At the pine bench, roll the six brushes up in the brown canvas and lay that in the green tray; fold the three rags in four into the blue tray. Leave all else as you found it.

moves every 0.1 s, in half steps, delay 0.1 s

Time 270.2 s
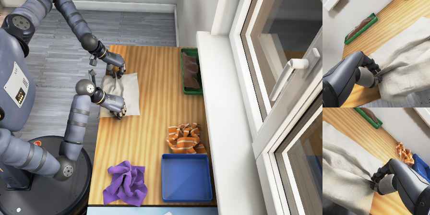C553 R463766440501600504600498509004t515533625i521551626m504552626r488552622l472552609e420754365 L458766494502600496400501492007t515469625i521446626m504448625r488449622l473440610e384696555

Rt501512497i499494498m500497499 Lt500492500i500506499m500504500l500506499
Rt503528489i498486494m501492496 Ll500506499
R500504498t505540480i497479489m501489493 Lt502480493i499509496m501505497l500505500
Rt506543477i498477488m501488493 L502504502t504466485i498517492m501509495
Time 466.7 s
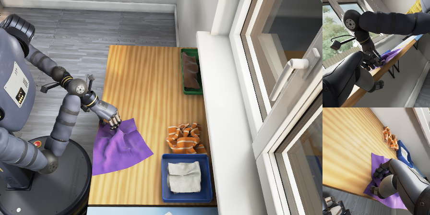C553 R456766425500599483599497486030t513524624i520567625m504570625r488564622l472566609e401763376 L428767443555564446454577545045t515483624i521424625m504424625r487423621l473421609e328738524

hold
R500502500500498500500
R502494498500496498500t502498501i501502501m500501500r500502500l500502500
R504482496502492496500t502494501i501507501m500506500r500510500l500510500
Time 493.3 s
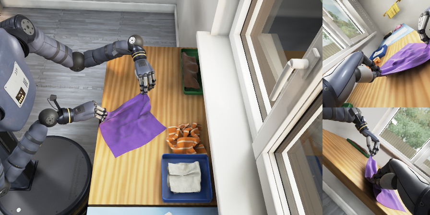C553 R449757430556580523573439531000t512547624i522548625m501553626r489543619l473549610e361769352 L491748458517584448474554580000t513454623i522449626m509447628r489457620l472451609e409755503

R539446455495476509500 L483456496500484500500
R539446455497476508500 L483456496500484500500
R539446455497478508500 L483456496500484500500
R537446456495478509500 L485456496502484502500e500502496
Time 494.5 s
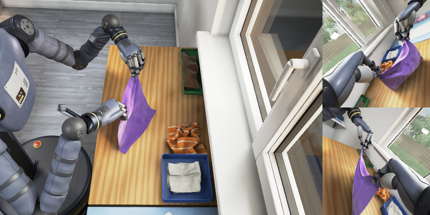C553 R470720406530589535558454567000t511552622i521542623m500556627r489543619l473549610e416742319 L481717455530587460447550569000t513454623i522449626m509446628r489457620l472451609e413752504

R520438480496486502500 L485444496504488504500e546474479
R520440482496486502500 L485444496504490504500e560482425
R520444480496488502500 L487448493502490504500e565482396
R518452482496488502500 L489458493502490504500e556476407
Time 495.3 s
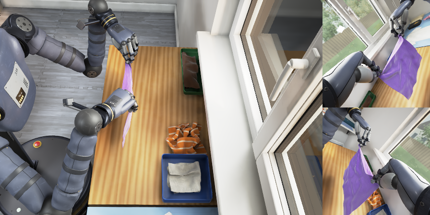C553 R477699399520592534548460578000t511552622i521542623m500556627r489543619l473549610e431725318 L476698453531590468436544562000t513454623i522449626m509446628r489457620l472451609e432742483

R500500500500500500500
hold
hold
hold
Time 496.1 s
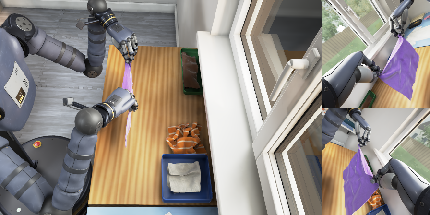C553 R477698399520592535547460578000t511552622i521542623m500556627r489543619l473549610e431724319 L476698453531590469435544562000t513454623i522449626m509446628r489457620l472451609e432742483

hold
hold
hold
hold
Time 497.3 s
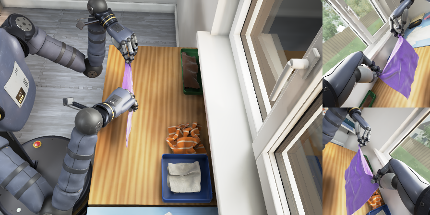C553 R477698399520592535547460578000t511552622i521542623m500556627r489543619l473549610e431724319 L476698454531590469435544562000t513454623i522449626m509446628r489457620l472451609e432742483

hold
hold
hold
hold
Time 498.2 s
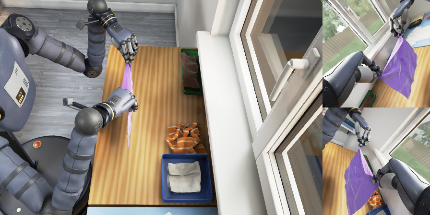C553 R477699399520592535547460578000t511552622i521542623m500556627r489543619l473549610e431725318 L476698454531590469435544562000t513454623i522449626m509446628r489457620l472451609e432742483

R486534498506494497500 L486528500500500498500e468530524
R484540498506494497500 L486532500498500498500e462532524
R484540498504494496500 L486534500498500498500e458532525
R488538497504496496500 L488532499498500496500e457530529
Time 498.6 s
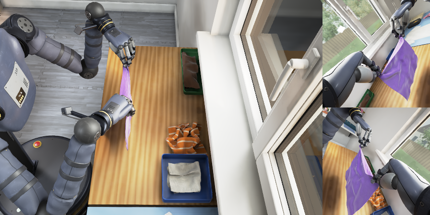C553 R474706398521590539543456579000t511552622i521542623m500556627r489543619l473549610e424732316 L473704453533589468436546562000t513454623i522449626m509446628r489457620l472451609e425748487

R492534497506496497500 L492528501e457526529
R500528498506498497500 L500526502498500496500e462520524
R508524499506500497500 L506524501496500496500e468518516
R514522500504498498500 L514520500
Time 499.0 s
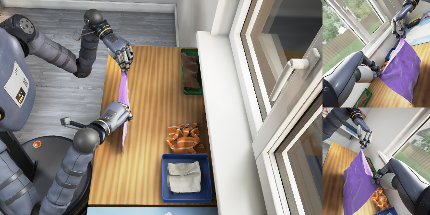C553 R473714398522588543540452578000t511552622i521542623m500556627r489543619l473549610e417738315 L472711453535588467438548561000t513454623i522449626m509446628r489457620l472451609e416754492

R520518500 L520518500498500496500
R522516500502498500500 L522518500498500496500
R524516499504498500500 L522516502
R524516499504496498500 L524516501498498498500
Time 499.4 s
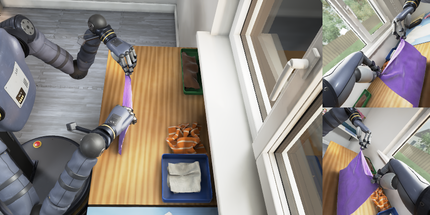C553 R477718398523586545539450577000t511552622i521542623m500556627r489543619l473549610e415740316 L476715453537586465439551561000t513454623i522449626m509446628r489457620l472451609e412757492

R524518499504496498500 L524518501498498496500
R526522499504496498500 L526520501498500496500
R528526499504496498500 L528524501498500498500
R530530499504496498500 L528530501498500498500e483506508
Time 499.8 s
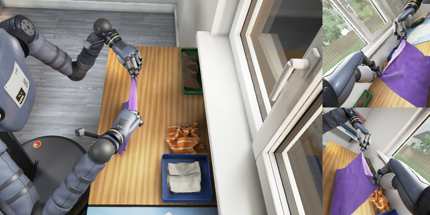C553 R482722398522585548536447577000t510552622i521542623m500556627r489543619l473549610e415742318 L482719453538585463440553559000t513454623i522449626m509446628r489457620l472451609e410758491

R530532501504494500500 L528532501e481506512
R528532501504494500500 L526532501498500498500e483504514
R528532499504494498500 L526532501498500496500e485506508
R524534499504494498500 L524534501498498496500e486508500
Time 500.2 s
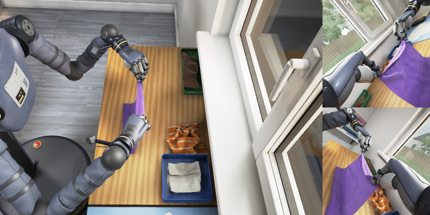C553 R489729398521583552532444577000t510552622i521542623m500556627r489543619l473549610e415744321 L488726454539584462440555559000t513454623i522449626m509446628r489457620l472451609e407759493

R520534500504494498500 L522534500
R518536498504494498500 L518536500498500498500
R516536498504494498500 L514536500498500496500
R514536498504494500500 L512536501498500496500
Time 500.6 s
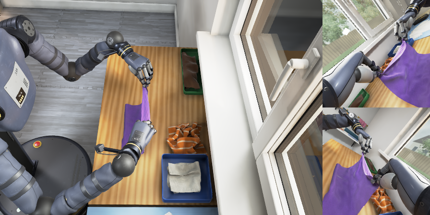C553 R494737398520581555527441576000t510552622i521542623m500556627r489543619l473549610e416746324 L493733454541583461441556558000t513454623i522449626m509446628r489457620l472451609e404761492

R514534500504496500500 L512534501498500498500
R510528501502496498500 L510526501
R506518499 L508518501e491500511
R504508498502498500500 L502510500e493498513
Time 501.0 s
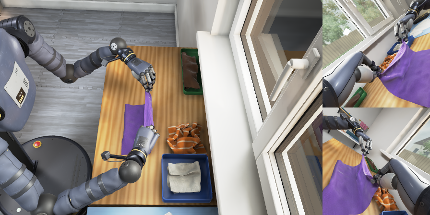C553 R497744398518579558524439576000t510552622i521542623m500556627r489543619l473549610e416748327 L496741454542581460442558557000t513454623i522449626m509446628r489457620l472451609e401763491

Le496500504
R500500500500500500500
L500498500
hold
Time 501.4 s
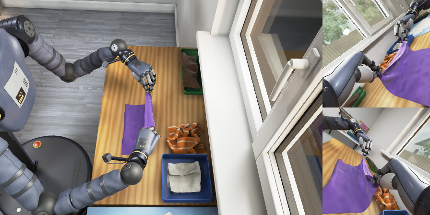C553 R497745398518579559523438575000t510552622i521542623m500556627r489543619l473549610e416748328 L496742454542581460442558557000t513454623i522449626m509446628r489457620l472451609e400762493

hold
R504496500 L506496499
R512490499 L512494499498500498500
R518486498500498500500 L518492496
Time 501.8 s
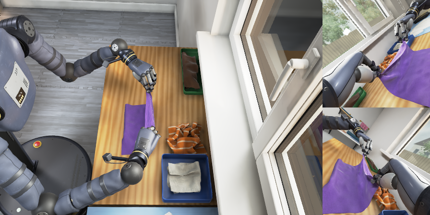C553 R498744398518579559523439575000t510552622i521542623m500556627r489543619l473549610e416748328 L497741454542581459442558557000t513454623i522449626m509446628r489457620l472451609e400762493

R522482498 L522490496
R524482495500498500500 L524488497
R524482495500498500500 L524488497
R524482495500498500500 L524488495
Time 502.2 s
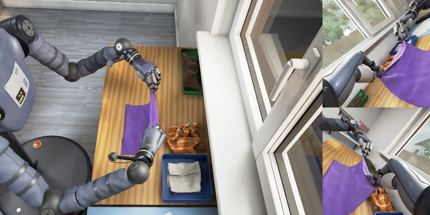C553 R503741397517579559522439576000t510552622i521542623m500556627r489543619l473549610e421745329 L502739453542581459443559557000t513454623i522449626m509446628r489457620l472451609e405760492

R524482495500498500500 L522490496
R520484498500498500500 L518492498498498500500
R514488498500498500500 L514492498
hold
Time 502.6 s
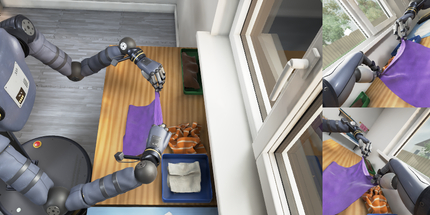C553 R507737396516579559521439576000t510552622i521542623m500556627r489543619l473549610e426741331 L506737452542580458442559556000t513454623i522449626m509446628r489457620l472451609e409758491

hold
hold
hold
hold
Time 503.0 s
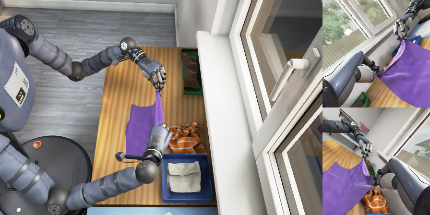C553 R508737396516579559521439576000t510552622i521542623m500556627r489543619l473549610e427741331 L507737452543580458442559556000t513454623i522449626m509446628r489457620l472451609e410758491

hold
R494492501 L494492501
R488484501498502500500 L488484501502502502500
R478470502498504500500 L478472502
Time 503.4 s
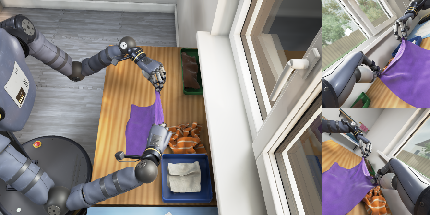C553 R507736396516579559521439576000t510552622i521542623m500556627r489543619l473549610e426741331 L506736452542581458442559556000t513454623i522449626m509446628r489457620l472451609e410758491

R468458503496506500500 L470458503502502502500
R464450504496506500500 L464450502504504504500
R460448504496506500500 L462446502504504504500
R460448504496508502500 L462448502504504504500
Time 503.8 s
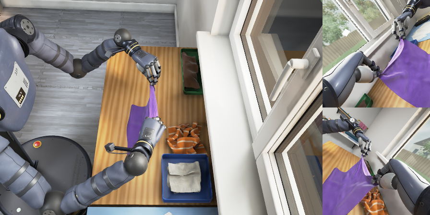C553 R500726397519581556525441577000t510552622i521542623m500556627r489543619l473549610e424740327 L499726453540583460442556559000t513454623i522449626m509446628r489457620l472451609e412756494

R460448504496506502500 L462448502504504504500
R460452502496506500500 L462452502504504504500
R460456502494506503500 L462456502502504504500
R460462500494506503500 L460464500502504504500
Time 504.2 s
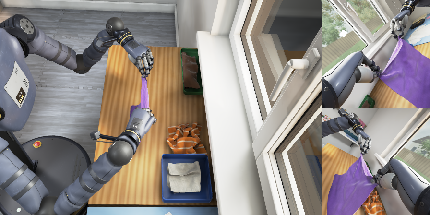C553 R492716398521583552530444577000t510552622i521542623m500556627r489543619l473549610e423738322 L491716453537585462443553562000t513454623i522449626m509446628r489457620l472451609e416752498

R460468500496504502500 L460468498
R460470500496504502500 L460470498502502502500
R460470500496504502500 L462472498502504502500
R462474500496504500500 L464472500
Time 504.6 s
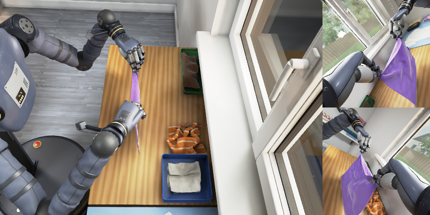C553 R483708398521585548534448578000t510552622i521542623m500556627r489543619l473549610e423734317 L482709453535586462443551564000t513454623i522449626m509446628r489457620l472451609e418750500

R466476502496504500500 L468476500500502502500e514490498
R476480501 L476482501e515494486
R486488500498502502500 L484488500502502502500e514496480
hold
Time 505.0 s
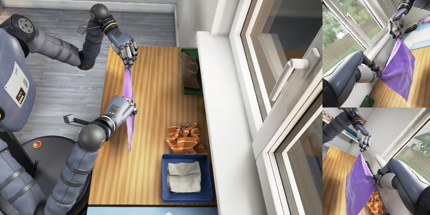C553 R476704398522586545536450578000t510552622i521542623m500556627r489543619l473549610e423732315 L475704453533586462443550565000t513454623i522449626m509446628r489457620l472451609e421748500

R498498500
L500500500
hold
hold
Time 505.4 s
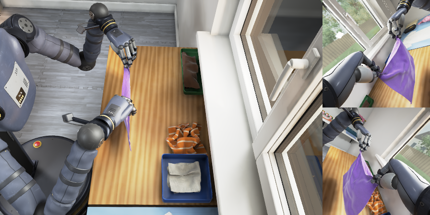C553 R476704398522587545537450578000t510552622i521542623m500556627r489543619l473549610e423731315 L475704453533587463443550566000t513454623i522449626m509446628r489457620l472451609e422747498

hold
hold
hold
hold
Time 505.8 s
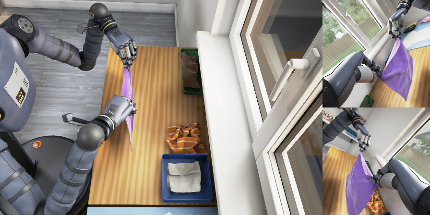C553 R476703398522587545537450578000t510552622i521542623m500556627r489543619l473549610e423731315 L475704453533587463443550566000t513454623i522449626m509446628r489457620l472451609e422747498

hold
hold
hold
hold
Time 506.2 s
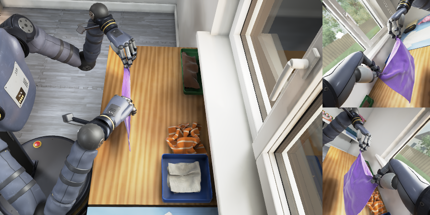C553 R476703398522587545537450578000t510552622i521542623m500556627r489543619l473549610e423731315 L475704453533587463443550566000t513454623i522449626m509446628r489457620l472451609e422747498

hold
hold
hold
hold
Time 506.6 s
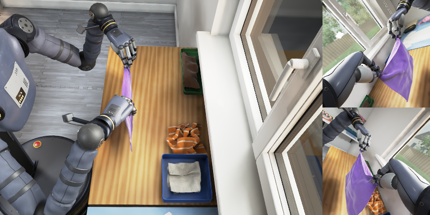C553 R476703398522587545537450578000t510552622i521542623m500556627r489543619l473549610e423731315 L475704453533587463443550566000t513454623i522449626m509446628r489457620l472451609e422747498

hold
hold
hold
hold
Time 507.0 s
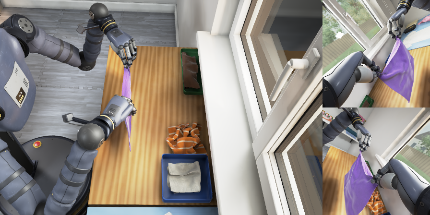C553 R476703398522587545537450578000t510552622i521542623m500556627r489543619l473549610e423731315 L475704453533587463443550566000t513454623i522449626m509446628r489457620l472451609e422747498

hold
hold
hold
hold
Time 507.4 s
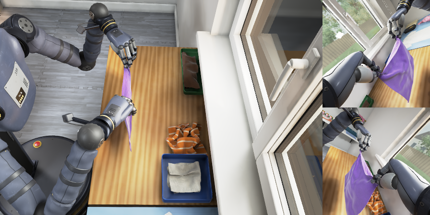C553 R476703398522587545537450578000t510552622i521542623m500556627r489543619l473549610e423731315 L475704453533587463443550566000t513454623i522449626m509446628r489457620l472451609e422747498

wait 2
R500506500
R498516500502498500500 L498502500498500500500
R498526498 L496506500
R496534498504498500500 L496510500498500498500
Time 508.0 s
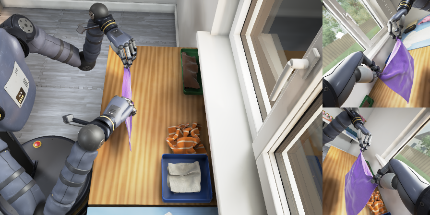C553 R476705398521586546536450578000t510552622i521542623m500556627r489543619l473549610e422732314 L475704453533587462443550566000t513454623i522449626m509446628r489457620l472451609e421748498

R498536498504496498500 L498510500
R500536498504496498500 L498512500
R504532500502496500500 L502516500498500500500
R508528499502496500500 L508518499498500498500
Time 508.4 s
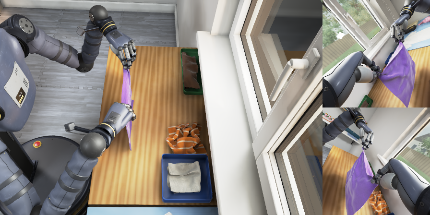C553 R475713397521585549534447578000t510552622i521542623m500556627r489543619l473549610e417737314 L474706453533586461444551565000t513454623i522449626m509446628r489457620l472451609e419750498

R512526501502496498500 L514520500
R516524500502496498500 L516522502498500498500
R520522500502496500500 L518520502498498498500
R522520500504496500500 L522520500
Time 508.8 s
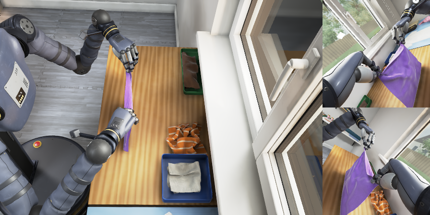C553 R478719397520584550531446578000t510552622i521542623m500556627r489543619l473549610e415740315 L477710453534585460445553564000t513454623i522449626m509446628r489457620l472451609e415753497

R524518499504496500500 L524520499500498498500
R526518499504496498500 L524520501498496498500
R526520501502496498500 L526520501498496498500
R526522501502496500500 L526522499498496498500
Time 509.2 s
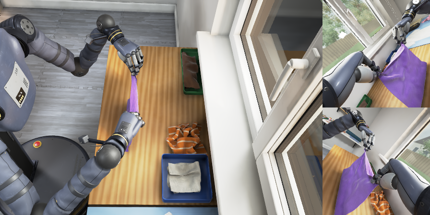C553 R483723397519582553528443577000t510552622i521542623m500556627r489543619l473549610e415742318 L482715453536584460444554562000t513454623i522449626m509446628r489457620l472451609e413755495

R526524499504496500500 L528526499
R526526499504494498500 L528528501498496498500
R526526499502494498500 L528528501498496498500
R524526499502494500500 L530530501498496498500
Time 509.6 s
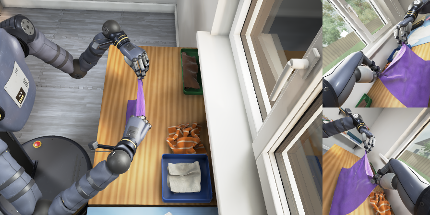C553 R489728397518581556524441577000t510552622i521542623m500556627r489543619l473549610e417743321 L488720453538583459443556560000t513454623i522449626m509446628r489457620l472451609e411757493

R522528500502494500500 L528530501498496496500
R520530500502494500500 L526532501
R516532500502494498500i498486492 L520534502500498498500e486508502
R514532500502494498500 L516538500498498498500e481508508
